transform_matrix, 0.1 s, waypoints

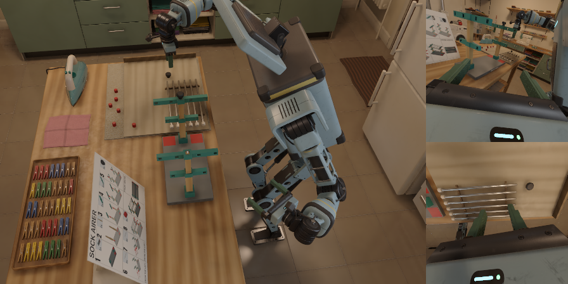R 500 -337 210, 0 1 -100, 16 -99 -1, 47. L 214 422 186, 56 -83 -1, -83 -56 0, 110. Base. Camera 519 1189 1384, -10 -65 -76, -99 13 2
right matrix: 0.986 0.164 0.002 0.500 0.164 -0.986 0.012 -0.337 0.003 -0.011 -1.000 0.210; gripper: 0.047
left matrix: 0.001 -0.829 0.559 0.214 -0.006 -0.559 -0.829 0.422 1.000 -0.002 -0.006 0.186; gripper: 0.110
base: 0.000 0.000 0.000

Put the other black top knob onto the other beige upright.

right matrix: 0.930 0.367 0.000 0.507 0.367 -0.930 0.006 -0.420 0.003 -0.006 -1.000 0.139
left matrix: 0.002 -0.829 0.559 0.215 -0.006 -0.559 -0.829 0.423 1.000 -0.002 -0.006 0.186
